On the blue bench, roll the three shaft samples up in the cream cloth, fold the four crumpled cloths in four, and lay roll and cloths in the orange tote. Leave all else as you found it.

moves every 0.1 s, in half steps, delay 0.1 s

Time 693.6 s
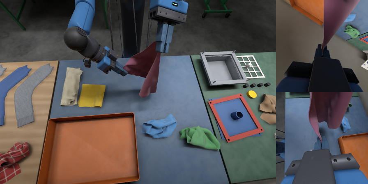C567 R493623324568572488506478403006e446591410 L523573312493566425592534522007e551591408

R484478498489506515500 L512502502511482506500
R484476498488506513500 L512502502512482508500
R486476497488506513500 L512502504512482508500
R487478499491506514500 L512504504512482508500
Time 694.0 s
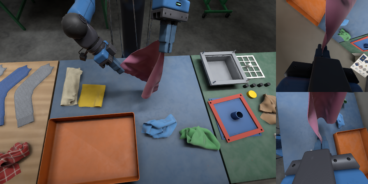C567 R490618324559578478505470405006e445591413 L526574313499572431585537537007e549590404

R487480499491508514500 L512504504512482508500
R487478499488508513500 L510504504512482508500
R487478499490508513500 L510506504510484509500
R486480501493508514500 L511508506507484512500
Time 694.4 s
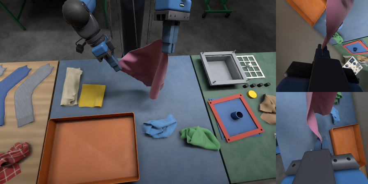C567 R487614323549582469503463407006e445591416 L528575314503578437577538551007e547590399

R487480501493508516500 L509508507503484514500
R487478501494510517500 L510508509501484514500
R488478503493510516500 L510510509502484516500
R488482503493510516500 L508512510502484516500
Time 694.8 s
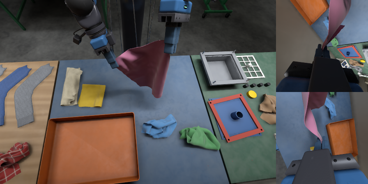C567 R484609324536585462501459409006e445591417 L531577315502580440566544561007e548590400

R490482502493510516500 L508512510501484514500
R491482504493510516500 L507514512501484514500
R490484506495510515500 L508516514504484516500
R490484506495510515500 L508518514504484516500
